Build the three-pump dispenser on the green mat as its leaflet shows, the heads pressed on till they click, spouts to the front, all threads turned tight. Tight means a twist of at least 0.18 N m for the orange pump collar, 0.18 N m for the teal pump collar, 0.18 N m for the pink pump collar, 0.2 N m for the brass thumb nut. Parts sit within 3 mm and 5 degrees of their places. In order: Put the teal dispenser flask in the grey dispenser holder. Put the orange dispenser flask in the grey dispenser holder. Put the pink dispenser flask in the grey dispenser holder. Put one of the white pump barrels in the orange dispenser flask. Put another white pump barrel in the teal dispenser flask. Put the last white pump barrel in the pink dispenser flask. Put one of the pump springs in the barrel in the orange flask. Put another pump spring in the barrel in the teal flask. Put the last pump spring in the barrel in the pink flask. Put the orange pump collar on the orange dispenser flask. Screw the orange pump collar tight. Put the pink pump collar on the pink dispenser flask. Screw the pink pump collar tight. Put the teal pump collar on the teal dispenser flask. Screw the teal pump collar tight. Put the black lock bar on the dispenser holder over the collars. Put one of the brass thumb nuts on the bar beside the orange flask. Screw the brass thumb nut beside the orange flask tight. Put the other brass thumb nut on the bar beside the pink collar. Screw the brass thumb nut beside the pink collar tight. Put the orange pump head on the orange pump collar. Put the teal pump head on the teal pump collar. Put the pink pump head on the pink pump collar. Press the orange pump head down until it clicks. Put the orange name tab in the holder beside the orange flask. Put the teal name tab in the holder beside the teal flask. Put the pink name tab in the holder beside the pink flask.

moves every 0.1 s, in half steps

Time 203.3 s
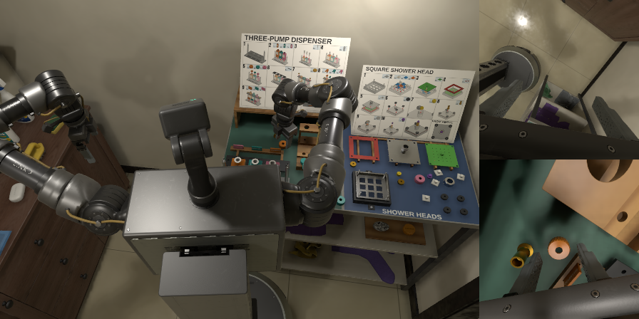C554 R529799484499600500559500419056e563697445 L363728430500600500483500599110e324654383

R500530500
R500518500
hold
hold
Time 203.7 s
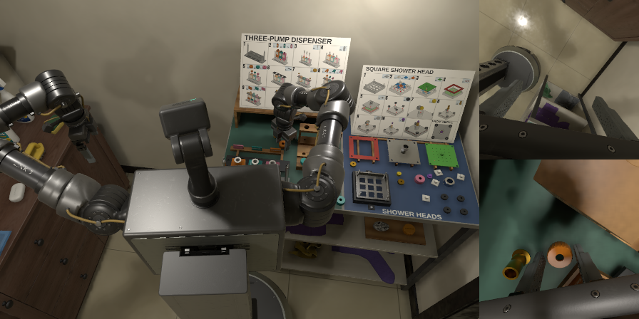C554 R529804484499600500559500419046e562700445 L363728430500600500483500599110e324654383

R501500498500500500486
hold
R500500500
hold
R500500500500500500496
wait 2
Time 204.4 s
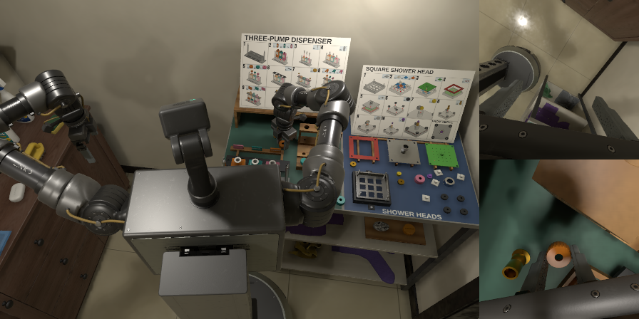C554 R529804484499600500559500419035e562700445 L363728430500600500483500599110e324654383

R500476500
R500452500e508460499 Le500500500
R501428498500498500500
R500416497500490500500
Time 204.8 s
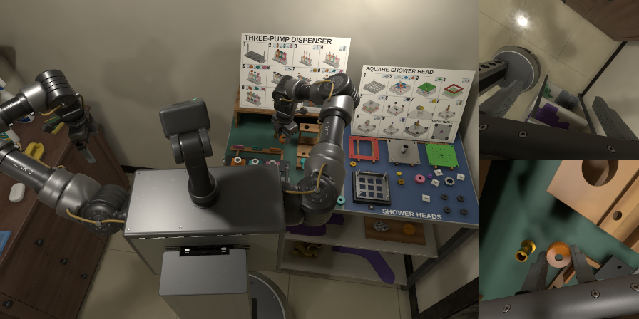C554 R529792484499600500560501420035e564693445 L363728430500600500483500599110e324654383

R497426498500472500500
R495442494500450500500
R488448489500432500500
R482446484500420500500e489444494
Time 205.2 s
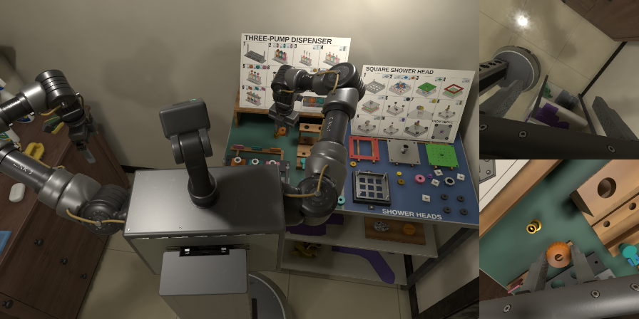C554 R527780483499600500583501444035e565682443 L363728430500600500483500599110e324654383

R475448476500414500500e485442494
R470450473500414500500e486448492
R466456469500414500500e492468494
R464458468500414500500e492470494
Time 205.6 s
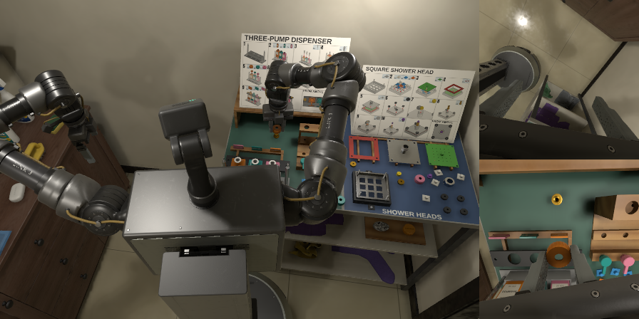C554 R520769476499600500599501513035e563671442 L362728430500600500483500599110e324654383

R465462466500414500500
R462464464500414500500
R459468462500414500500
R459470462500414500500
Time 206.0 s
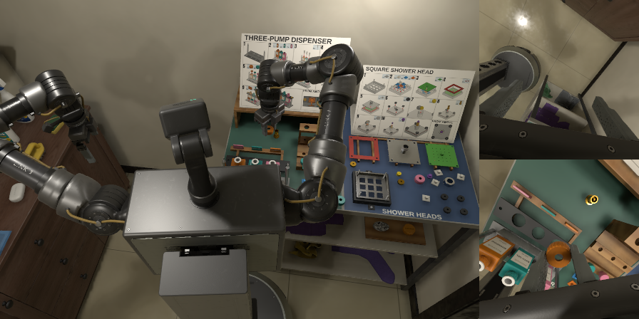C554 R512761469500600500571500570035e559663440 L363728430500600500483500599110e324654383

R459472462500414500500
R458472463500414500500e469462492
R456476462500414500500e464462491
R456478459500414500500e466468492
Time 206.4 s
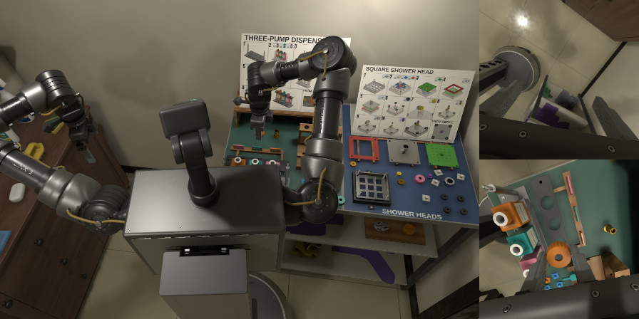C554 R502756460500600501514499599035e553655439 L363728430500600500483500599110e324654383

R454482458499414502500e463472492
R454484458499414502500
R454488458500414500500
R454492458500414500500
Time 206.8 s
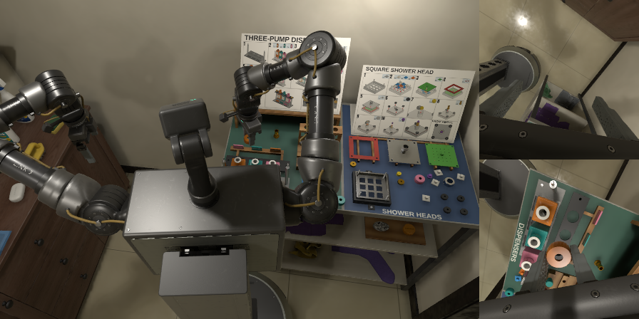C554 R492753451500600500451500587035e545650437 L363728430500600500483500599110e324654383

R454498458500414500500
R456506459500414500500
R461520466500420500500e453500502
R470530473500430500500e459508504
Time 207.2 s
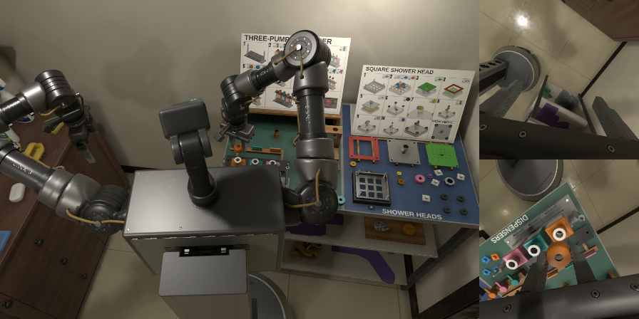C554 R483755443500600500410500543035e535648437 L363728430500600500483500599110e324654383

R484528485500450500500e475512506
R495520494499470502500e488512506
R500510500499486502500
hold
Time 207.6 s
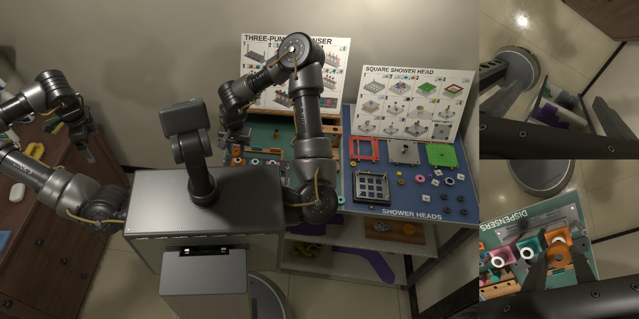C554 R482759442499600499403499524035e531650438 L363728430500600500483500599110e324654383

hold
hold
R500504500507500498500
R501508498512500497500
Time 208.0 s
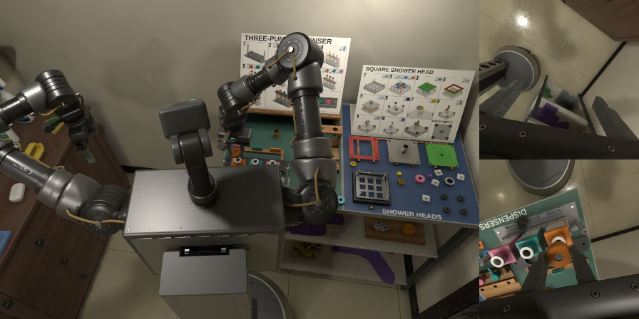C554 R482760442500600503403500524035e530650438 L363728430500600500483500599110e324654383

R501512498521500496500
R500514497525502494500
R500518497529502492500
R500518497530500493500
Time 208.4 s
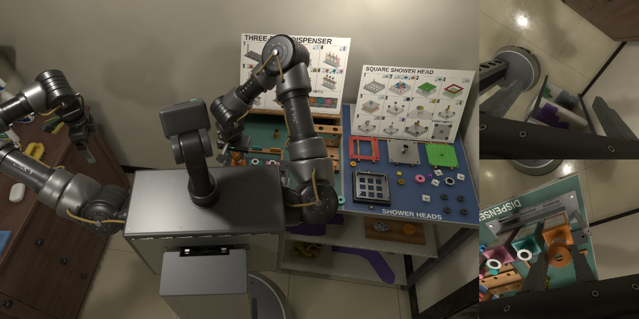C554 R482763442505598521403500525035e520650437 L363728430500600500483500599110e324654383

R500516497529500494500
R501514498526500495500e436516492
R501510498519500494500e452522497
R500506500514500495500e469522502
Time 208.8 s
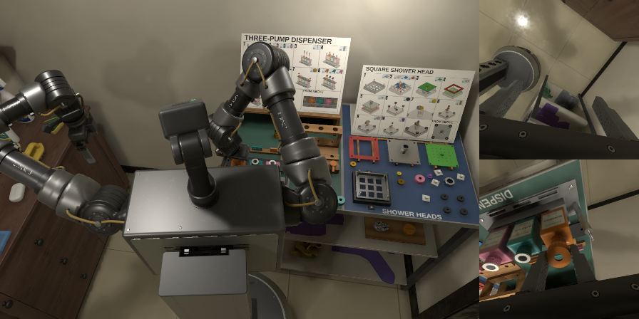C554 R482766441509592537403499524035e508653435 L363728430500600500483500599110e324654383

R500508500
R502512501e499522512
Re509522514
R502504504
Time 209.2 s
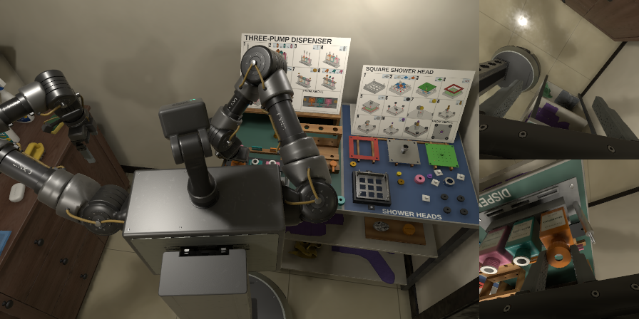C554 R482767442510591539403500524035e507657437 L363728430500600500483500599110e324654383

R504500505e511512508
R502500504497500500500e517506508
R500502503485500504500
R500504503472500507500
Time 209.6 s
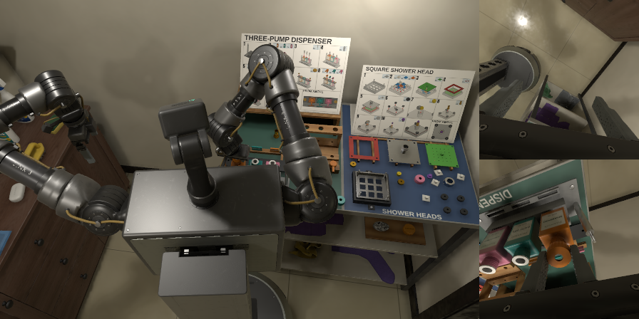C554 R482768442508594532403500525035e512659439 L362728430500600500483500599110e324654383

R502506501466500509500
R503506500463500510500
R501506498463500510500
R498506499466500509500
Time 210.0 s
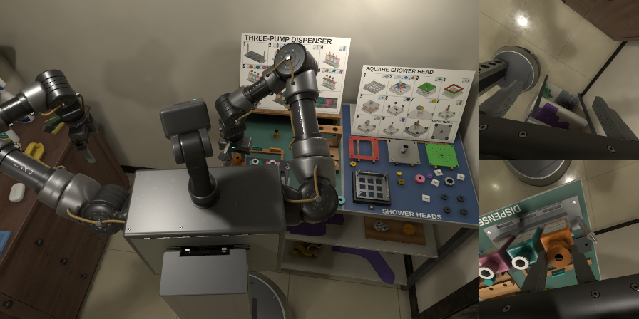C554 R482769443501600506403500525035e529662444 L363728430500600500483500599110e324654383

R500504500478500506500
R500502500
hold
hold
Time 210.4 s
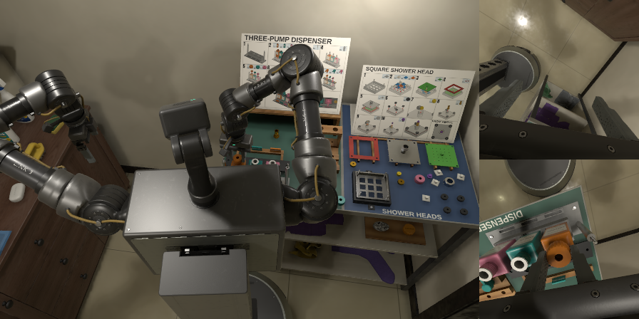C554 R482769442499600500403500525035e533665445 L363728430500600500483500599110e324654383

hold
R500502500
R500504500500506500500
R501504498500534500500
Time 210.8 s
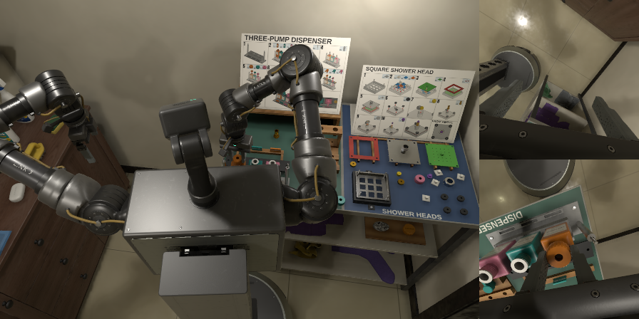C554 R482770442500600500404500526035e533665445 L363728430500600500483500599110e324654383

R501500498500566500500
R501500498500594500500e508510503
R501500498500610500500
R501500498500618500500
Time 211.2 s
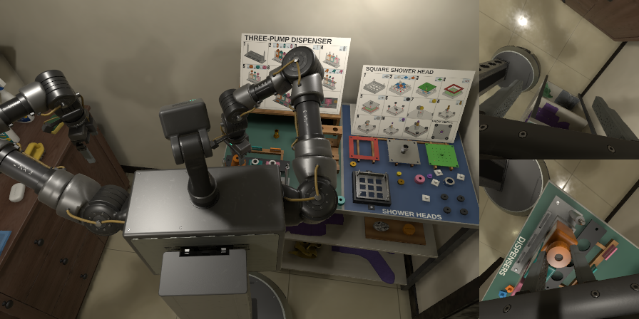C554 R482770442500600500448500585035e534667445 L363728430500600500483500599110e324654383

R500500497500622500500e506514505
R500500497500620500500
R500500497499620502500
R500500497499620502500e508512503
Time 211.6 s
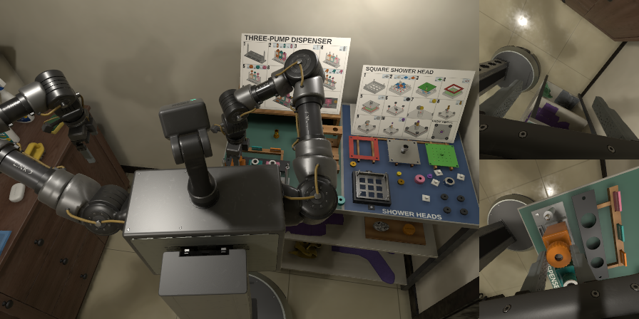C554 R482770442499600500533500594035e536671446 L363728430500600500483500599110e324654383

R501500498497620500500
R498500499498622499500
R498500499498620499500
R498500499498620499500
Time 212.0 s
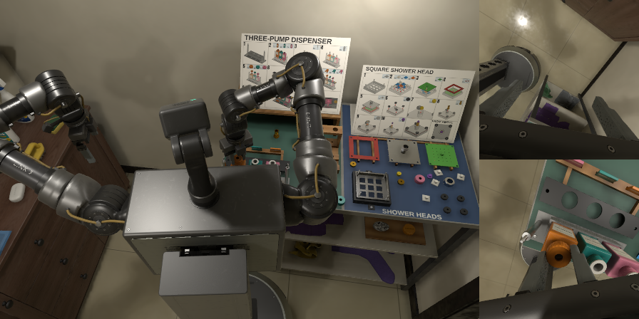C554 R482770442500600500595500532035e537674447 L363728430500600500483500599110e324654383

R498500499499620502500e506508502
R498500499499620502500
R498500499499622502500
R498500499500620500500e500496500
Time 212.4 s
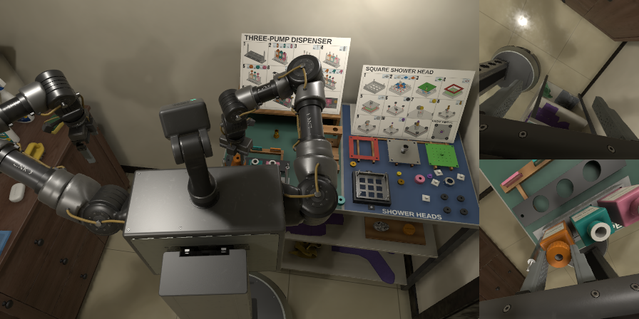C554 R482770442499600500584501446035e538677448 L363728430500600500483500599110e324654383

R500500500498618499500e492486497
R500498500498620499500
R500498500500622500500
R500500500500622500500e502502501
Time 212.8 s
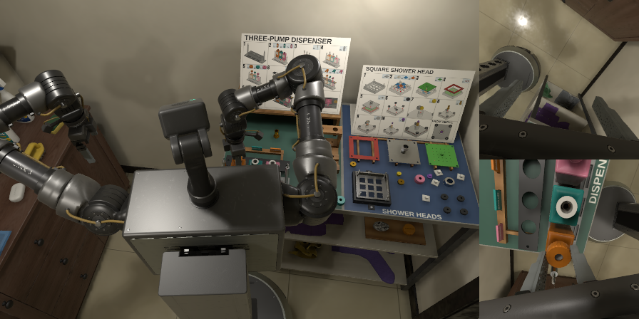C554 R481770442499600500511501401035e537677448 L362728430500600500483500599110e324654383

R502500501497622500500e495486496
R500500500497618500500
R501498498498614499500
R501500498498592499500e503508502
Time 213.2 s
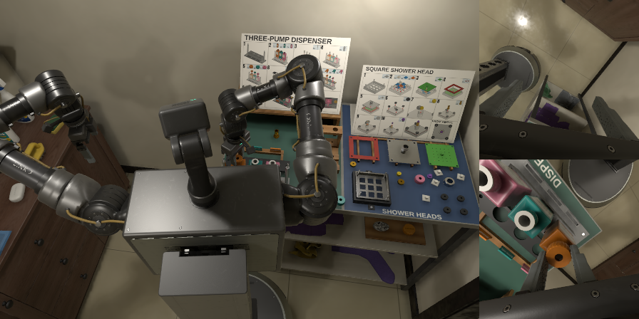C554 R482770442500600500432500427035e537677448 L363728430500600500483500599110e324654383

R501500498497560500500
R500500500499530502500
hold
R498498499500502500500
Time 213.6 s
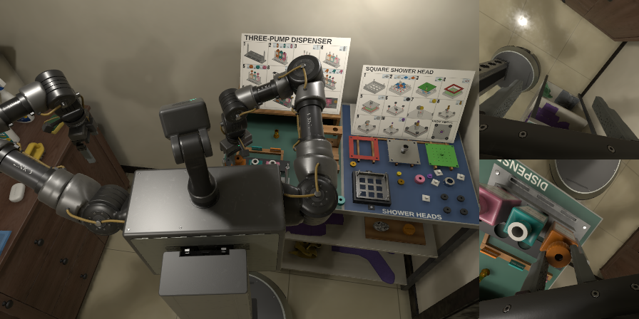C554 R482770442499600500419499442035e538677448 L363728430500600500483500599110e324654383

hold
hold
hold
hold
R501500498500500500510
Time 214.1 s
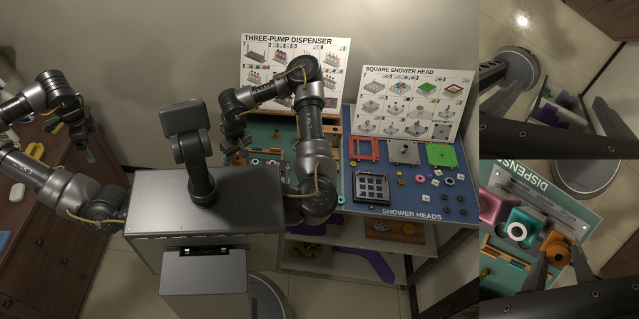C554 R482770442500600500419500442035e537677448 L363728430500600500483500599110e324654383

R501500498500500500509
hold
hold
R500500500499478502500
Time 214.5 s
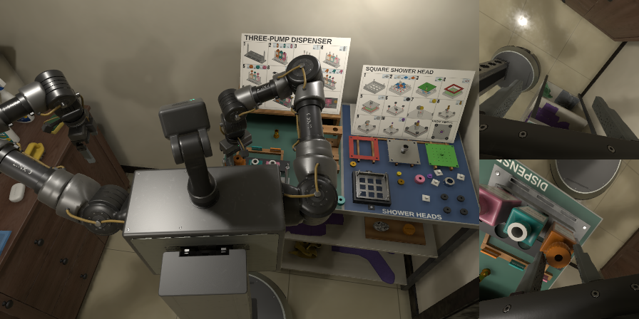C554 R482770442500600500420500440044e537677448 L363728430500600500483500599110e324654383

R500500500499440502500
R500500500502406501500
R501500498503390500500e491482496
R501500498501382498500
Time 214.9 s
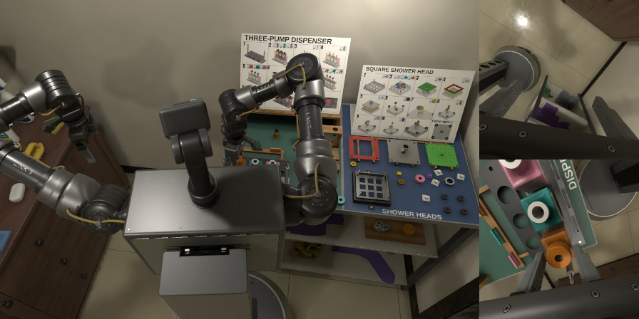C554 R482770442500600500478500402044e537675448 L363728430500600500483500599110e324654383

R498498499500380500500
R500498500500380500500e495484496
R503500500502380501500
R503500500502380501500
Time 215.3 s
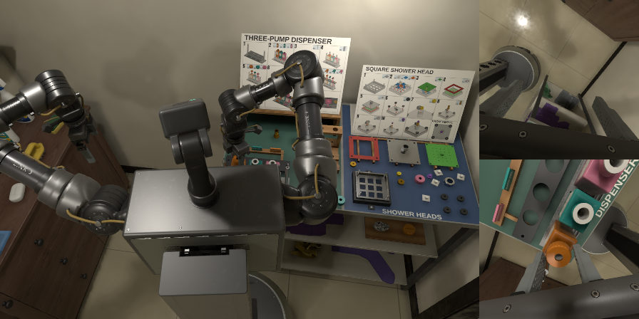C554 R482770442499600500563501422044e536672447 L363728430500600500483500599110e324654383

R501500498500380500500e494482495
R500500500500380500500
R500498500500380500500
R500500500502380501500e494484495
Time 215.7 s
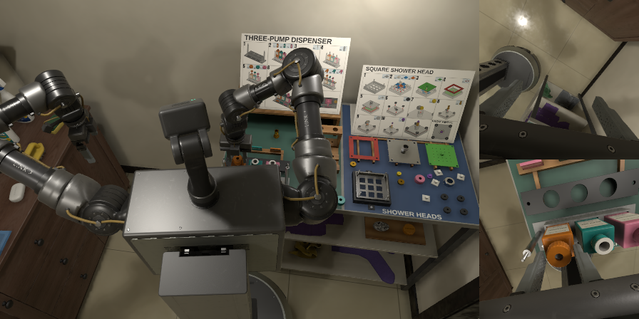C554 R482770442499600500600501500044e535669446 L363728430500600500483500599110e324654383

R502500501502380501500
R502500501500380500500
R501500498500380500500
R500500500502380501500e490482493
